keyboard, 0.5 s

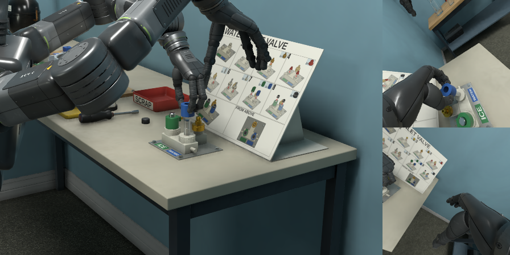R 84 282 1261, 0 100 0, 85 0 52, 96, tips 15 -12 123, 21 106 124, 4 106 125, -13 107 122, -28 104 102. L -5 441 1522, 0 100 -1, -64 0 77, 26, tips 15 -26 124, 24 -67 125, 6 -68 125, -10 -42 56, -22 -42 51. Camera 564, 0 31 95, 100 -1 0

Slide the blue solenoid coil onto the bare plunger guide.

L> f2 w1 q1 x15
